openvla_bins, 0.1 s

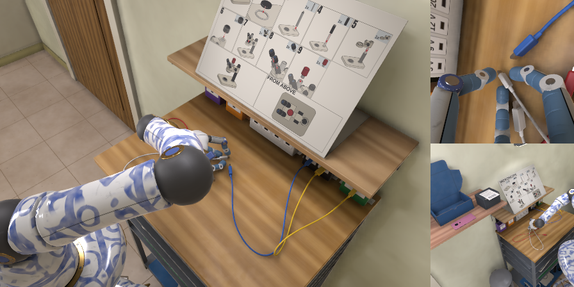R 20 37 1004, 71 29 64, -64 63 43, 22, tips 0 -18 146, 17 10 147, -16 10 147. Camera 1655, 0 -67 -75

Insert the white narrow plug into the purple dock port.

128 128 129 128 128 128 40 128 128 128 128 128 128 128 128 128
